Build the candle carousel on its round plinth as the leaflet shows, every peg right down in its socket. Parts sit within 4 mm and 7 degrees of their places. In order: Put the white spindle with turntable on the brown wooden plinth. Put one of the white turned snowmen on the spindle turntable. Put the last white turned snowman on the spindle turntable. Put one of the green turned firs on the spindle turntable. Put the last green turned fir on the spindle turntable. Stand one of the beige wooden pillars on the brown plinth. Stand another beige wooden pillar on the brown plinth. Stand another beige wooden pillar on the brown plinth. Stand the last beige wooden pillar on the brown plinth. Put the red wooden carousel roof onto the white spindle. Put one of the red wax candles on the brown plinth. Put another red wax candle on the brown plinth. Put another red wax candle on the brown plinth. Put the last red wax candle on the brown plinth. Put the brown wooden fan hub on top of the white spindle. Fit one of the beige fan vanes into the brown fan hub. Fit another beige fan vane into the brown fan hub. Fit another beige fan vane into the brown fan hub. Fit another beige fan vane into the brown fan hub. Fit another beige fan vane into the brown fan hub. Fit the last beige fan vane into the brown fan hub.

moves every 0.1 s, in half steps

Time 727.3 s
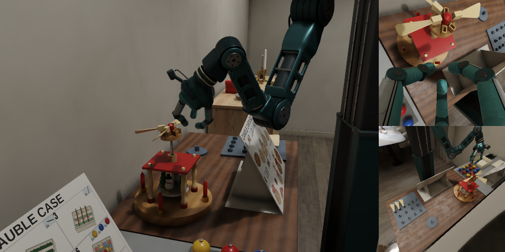C517 R503570483487582556592489538025t500479652i518511653m482510653e561566490

R522510455502486498500
R515510471502490498500
R507508486
hold
hold
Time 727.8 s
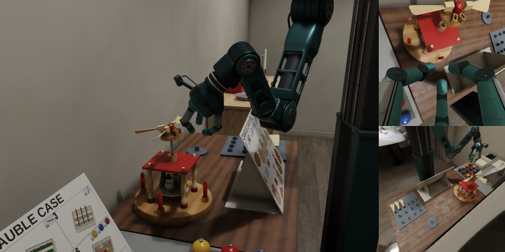C517 R506572476483581556589488544025t500479652i518511653m482510653e564567489

hold
B498500497
B491500488
B480500473
R504496502 B470501455
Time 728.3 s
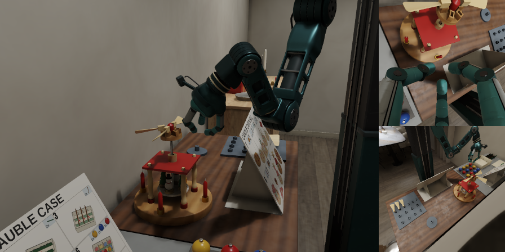C517 R508572478485582556590487543025t500479652i518511653m482510653e567567489

B461503437
B453504426
R502500502 B447505420
B443506416
B441506414
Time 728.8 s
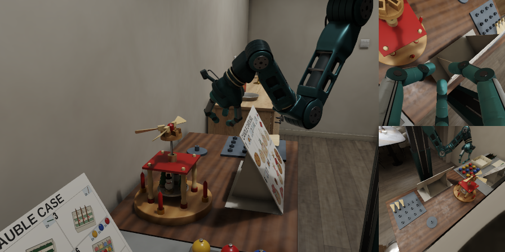C517 R528572501500582558598488518025t500479652i518511653m482510653e585567496

B441506417
R502498499 B443506421
R500500500 B447506427
B453505437
B461504450
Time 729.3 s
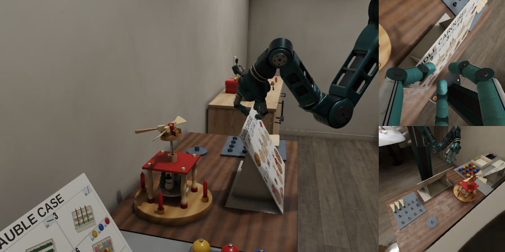C517 R554571517515582556599488491025t500479652i518511653m482510653e607567498

R494502499 B470503464
B481503477
R494502499 B491502491
B498502494
B501502487
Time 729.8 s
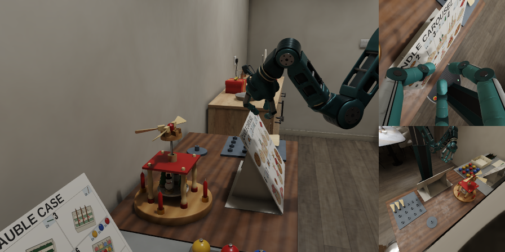C517 R560572519518581555598488485025t500479652i518511653m482510653e614567496

B501502472
B500502460
R504498502 B500502450
B500502442
B500502433
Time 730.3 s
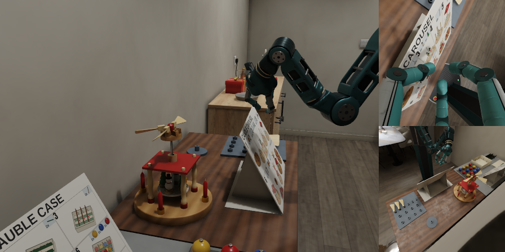C517 R566571537527581551594488469025t500479652i518511653m482510653e615567504

B500502427
B500502423
R502500501 B501502420
B501502417
B501502416
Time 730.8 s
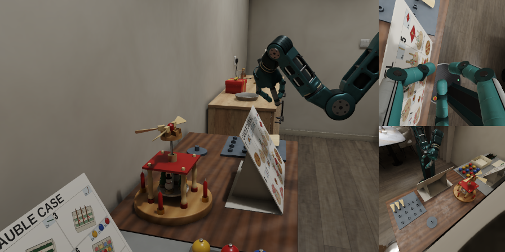C517 R580572562539581543584488447025t500479652i518511653m482510653e621567519

B501502417
B501502422
B501503426
B501503432
B502503440
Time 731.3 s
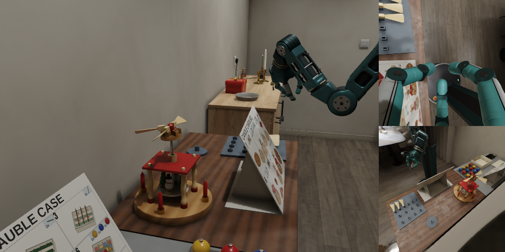C517 R605572586550582529564488424025t500479652i518511653m482510653e630567532

B502503449
R498500500 B502503458
B502503469
B502503480
hold
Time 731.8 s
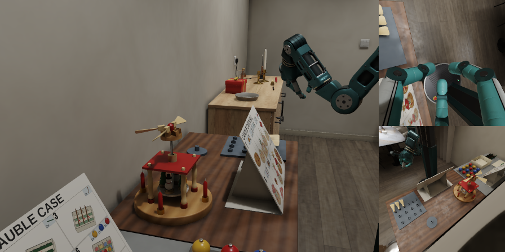C517 R616572593553582523555488417025t500479652i518511653m482510653e636567537

R498498498 B505503503
B509503514
B515503521
B520503526
R498502504 B525503533
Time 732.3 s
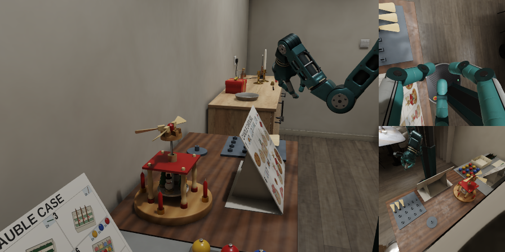C517 R607571593551581528562488423025t500479652i518511653m482510653e632567539

B530503539
B534503546
B538504552
B541504560
B544504564
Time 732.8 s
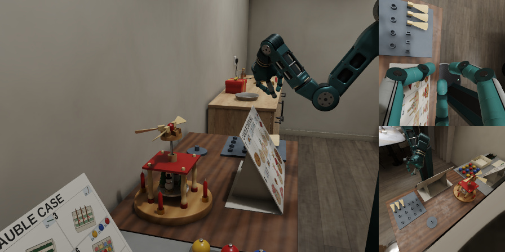C517 R584571595543581539578488438025t500479652i518511653m482510653e621567548

R497502501 B546504568
B548504572
B549504575
B549504577
B548504577
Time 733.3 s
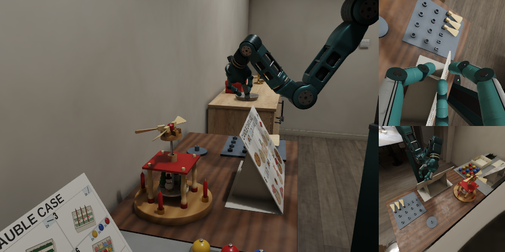C517 R553572590530582550592488464025t500479652i518511653m482510653e603567555

B548503576
B546503573
B544503571
B541502567
B538502560
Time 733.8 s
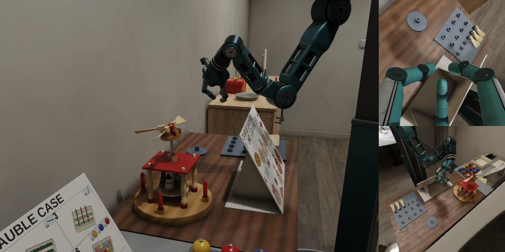C517 R527572577516581556599488490025t500479652i518511653m482510653e584567557

B533501555
B529501549
B525501540
B521500532
R503498501 B515500523
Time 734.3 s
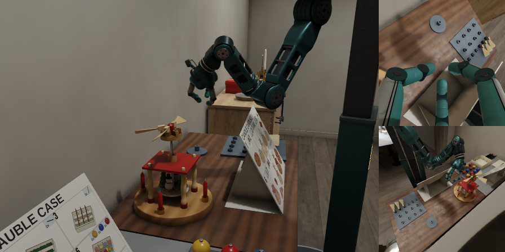C517 R514572566506581558599488506025t500479652i518511653m482510653e572567555

B509500516
R504498503
hold
hold
hold
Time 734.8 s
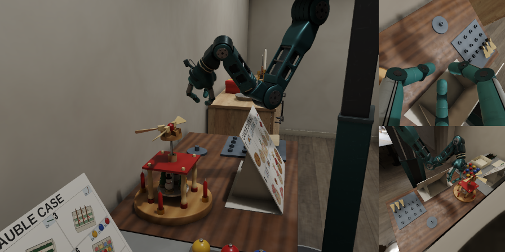C517 R513571565505581558599488508025t500479652i518511653m482510653e571567555

hold
hold
hold
hold
R500500515505496496500
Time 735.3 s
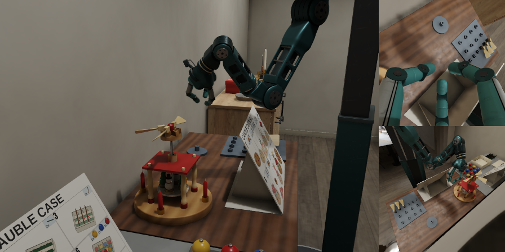C517 R513571565505581558599488509025t500479652i518511653m482510653e571567555

R501502535511490491500
R500504562520482480500
R498506582525474473500
R498510602532468468500
R499510613533464465500
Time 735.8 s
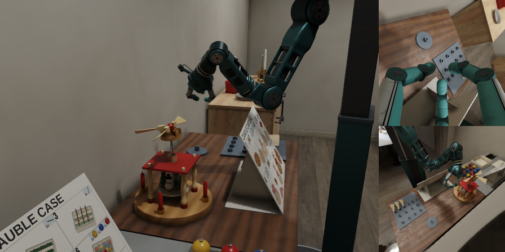C517 R512572582507568573592467522025t500479652i518511653m482510653e573569561

R499508615534462463500
R498508615533460461500
R499510613530458460500
R500512610529456458500
R501514607527454457500
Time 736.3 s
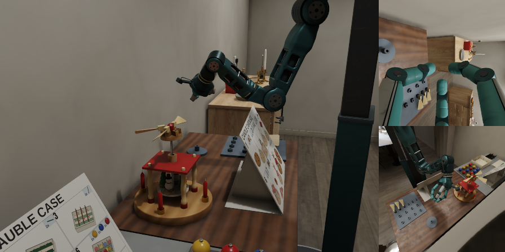C517 R511574612497544590563431536025t500479652i518511653m482510653e579573572

R503516604525454458500
R507518598523452459500
R511520592523452459500
R515522586520450458500
R519526581518450459500
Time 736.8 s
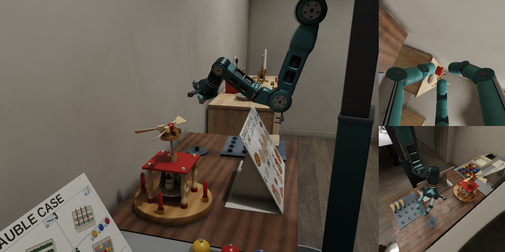C517 R513580640469530590512407535025t500479652i518511653m482510653e589576579

R527530573517448461500
R532532565516448462500
R541532556516448462500
R548534548516446462500
R557536538516446462500
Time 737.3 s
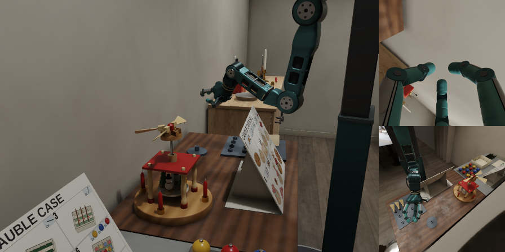C517 R521587654443533575471406519025t500479652i518511653m482510653e600578581

R564536530515446465500
R574534521515446465500
R584536515517444464500
R593536506519444465500
R598534499519446465500
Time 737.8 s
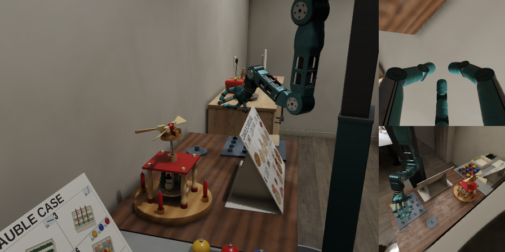C517 R541597658424545547442420484025t500479652i518510653m482510653e608579576

R605534489519450465500
R609534483519452465500
R610534481519454465500
R607532480519458465500
R604532477519462465500
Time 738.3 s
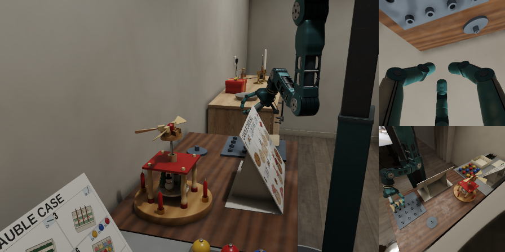C517 R571607654426564522437448443025t500479652i518510653m482510653e611578568

R598530475518468468500
R582528478514474472500
R564524482511480475500
R544522486508486483500
R527518492504492489500
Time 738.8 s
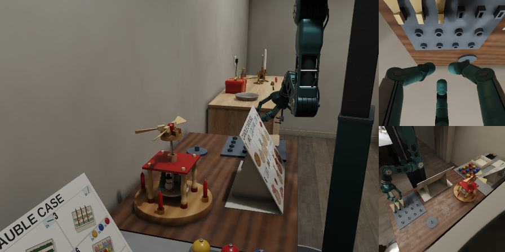C517 R588613649436575517441466427025t500479652i518510653m482510653e608578562

R514512496
hold
R500500500
hold
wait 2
R500504500
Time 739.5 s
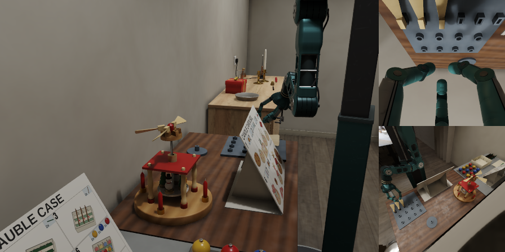C517 R590614649438577516441468426025t500479652i518510653m482510653e608578562

R500516500e499516498
R500532500e499534498
R500548500e499544498
R500552500e499544498
R500550500e499544498
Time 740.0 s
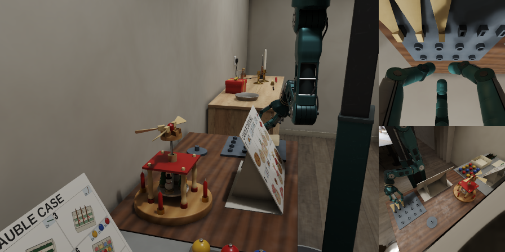C517 R590625649438577516441468426025t500479652i518510653m482510653e608585562

R500546500e499544498
R500542500e499544498
R500544500e499544498
R500538500e500544500
R500524500e501538502
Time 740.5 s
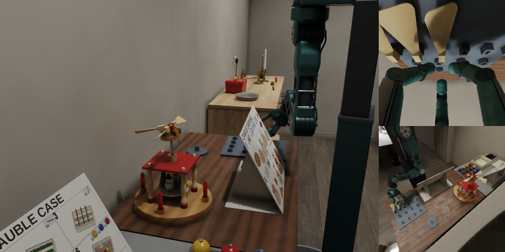C517 R590636649438577516441468426025t500479652i518510653m482510653e608597562

hold
hold
hold
hold
hold
R500514500
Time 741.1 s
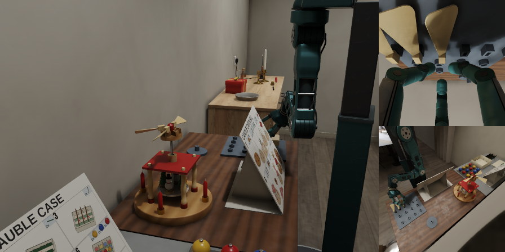C517 R590636649438577516441468426025t500479652i518510653m482510653e608599562

R500526500
R500530500
R499526498
R497516499
R498506501
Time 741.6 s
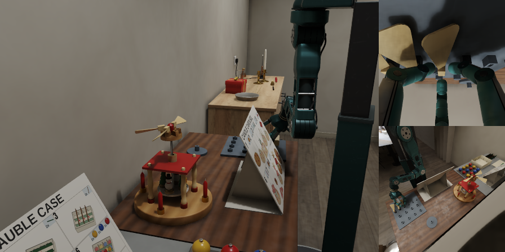C517 R590642649438577516441468426025t500479652i518511653m482510653e608599561

hold
hold
Rt500507500i495497500m504497500
hold
Ri495497500
hold
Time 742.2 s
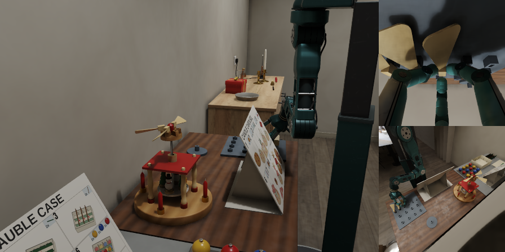C517 R590642649438577516441468426015t500485653i514508653m485508653e608599561

Ri497498499
Rt500502500i496497499
Rt500503500i494497498
Rt500504499i494497497
Rt500505498
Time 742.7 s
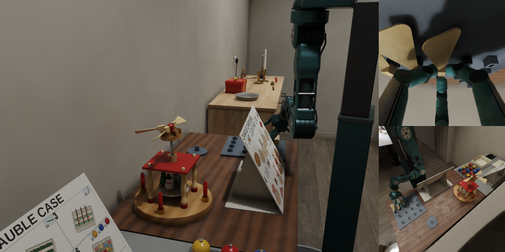C517 R590642649438577516441468426013t500485653i512507653m486508653e608599561

Rt500505497
hold
hold
R500480500
R501458502
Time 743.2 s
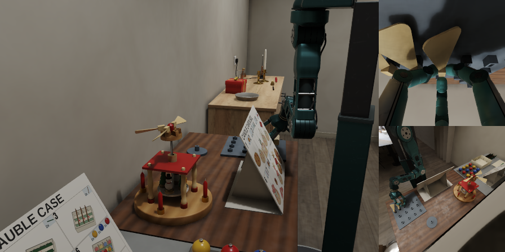C517 R590641649438577516441468426013t500486652i512507653m486508653e608599561

R498432514
R492414526
R484398542503498501500
R474390554508494503500
R461388559514490502500
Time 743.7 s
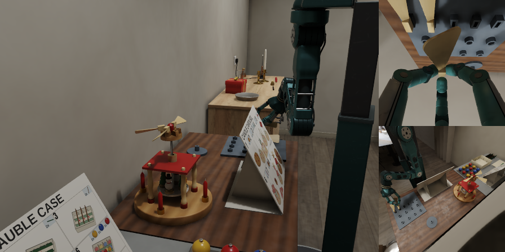C517 R587618657437576518442470424013t500486652i512507653m486508653e610600575

R451390557516486501500
R441394549518484501500
R433394541519482502500
R422398531517478503500
R414402524517476503500
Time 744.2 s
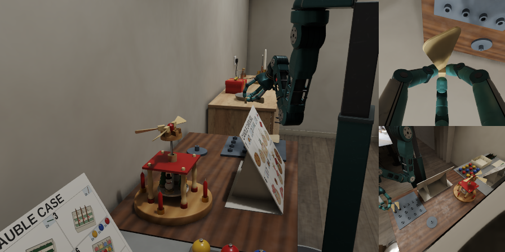C517 R571590669434572520454482413013t500486652i512507653m486508653e606596600

R407408514517474503500
R402414503515474504500
R397420490513472505500
R394426480511470504500
R391432468508468503500
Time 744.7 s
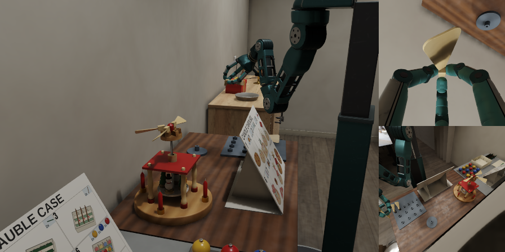C517 R545568668428568512477493403013t500486652i512507653m486508653e593587617

R390438460507466501500
R392448450504464500500
R392454442504464500500
R394462432502464499500
R398466426501464497500
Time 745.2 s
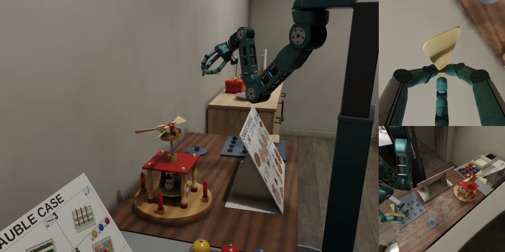C517 R517555654428568492508497400013t500486652i512507653m486508653e574577622

R403474417500462496500
R405478412499462494500
R411484406499460492500
R417488399499460492500
R423494394498460490500
